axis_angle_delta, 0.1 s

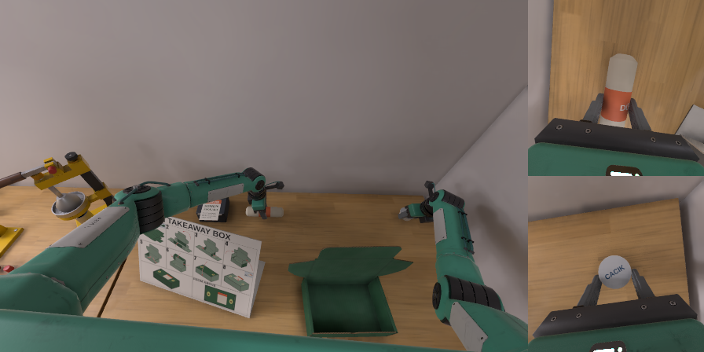R 676 -570 929, 33 2 -94, 9 -100 1, 55. L 650 41 937, 1 -20 -98, -100 -4 0, 46. Base. Camera 138 4 1731, 67 5 -74, 7 -100 0

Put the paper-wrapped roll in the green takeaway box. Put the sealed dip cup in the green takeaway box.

right position: -3.9 0.7 1.7; rotation: 0.75 -0.65 0.09 0.2; gripper: 5.2
left position: -2.4 -1.3 3.7; rotation: -0.83 0.54 -0.18 0.2; gripper: 4.2
base: 0.0 0.0 0.0
